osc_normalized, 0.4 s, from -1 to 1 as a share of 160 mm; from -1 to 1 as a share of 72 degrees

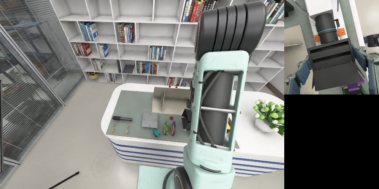R 427 -161 166, 1 -27 -96, -100 -1 0, 93. Base. Camera 1 144 787, 69 7 -72, 11 -99 0

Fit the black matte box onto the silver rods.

[-0.002, 0.000, -0.019, 0.000, 0.000, 0.000, -0.18, 0.000, 0.000, 0.000]
